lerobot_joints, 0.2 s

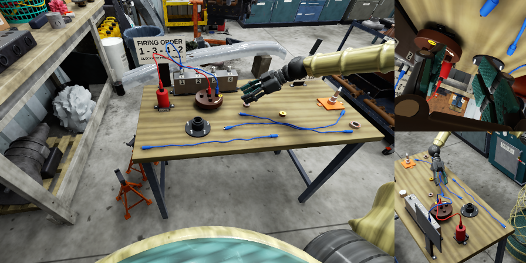R joints 144 62 11 98 -6 -41 79, 747 -452 125, 35 69 -63, -93 36 -13, 52. Torso joints 570. Base. Camera 127 -24 619, 66 -20 -72, -29 -96 0
{"j1.pos": 143.9, "j2.pos": 61.9, "j3.pos": 10.6, "j4.pos": 97.7, "j5.pos": -5.9, "j6.pos": -41.3, "j7.pos": 78.5, "grip.pos": 46, "t1.pos": 569.5, "forward.pos": 0.0, "left.pos": 0.0, "turn_left.pos": 0.0}

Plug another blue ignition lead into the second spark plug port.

{"j1.pos": 144.0, "j2.pos": 65.3, "j3.pos": 9.5, "j4.pos": 99.8, "j5.pos": -3.7, "j6.pos": -37.0, "j7.pos": 82.4, "grip.pos": 46, "t1.pos": 568.8, "forward.pos": 0.0, "left.pos": 0.0, "turn_left.pos": 0.0}
